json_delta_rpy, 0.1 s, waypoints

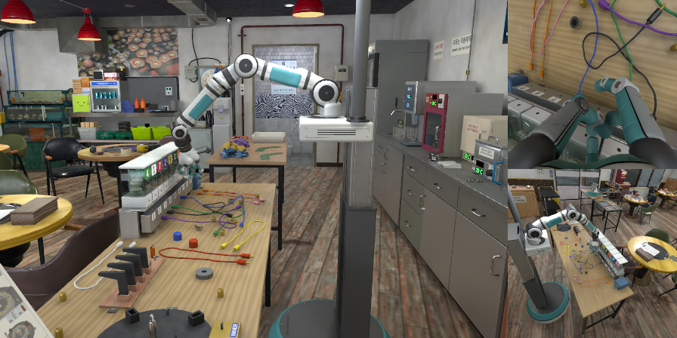R 654 -37 999, -18 -37 -91, 69 62 -38, 39, tips 0 28 100, 19 -7 147, 16 22 108, -16 22 109, -19 -6 147. Base. Camera 183 1751 1418, 10 -97 -21, -99 -11 -1

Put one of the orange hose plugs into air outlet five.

{"arm": {"position": {"x": 0.2, "y": -7.8, "z": 0.5}, "rotation": {"roll": 0.8, "pitch": -1.4, "yaw": -5.0}, "grip": 0.24, "thumb": {"thumb_x": 0.0, "thumb_y": -0.1, "thumb_z": 0.1}, "index": {"index_x": 0.2, "index_y": -0.1, "index_z": 0.4}, "middle": {"middle_x": 0.1, "middle_y": 0.0, "middle_z": 0.3}, "ring": {"ring_x": -0.2, "ring_y": 0.1, "ring_z": 0.2}, "little": {"little_x": 0.0, "little_y": -0.6, "little_z": 0.4}}, "base": {"forward": -0.5, "left": -0.1, "turn_left": 0.0}}
